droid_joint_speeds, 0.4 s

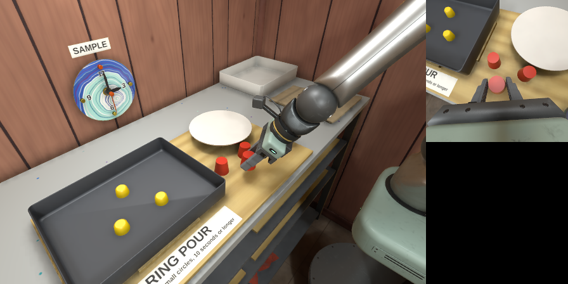R joints -25 8 22 130 -57 17 -108, 406 309 67, 52 24 -82, 42 -91 0, 39. Torso joints 407. Camera 137 710 490, 56 -57 -61, -72 -69 -2

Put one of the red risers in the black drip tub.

[0.12, 0.32, 0.23, -0.62, 0.48, 0.25, -0.74, 0.69, 0.000]
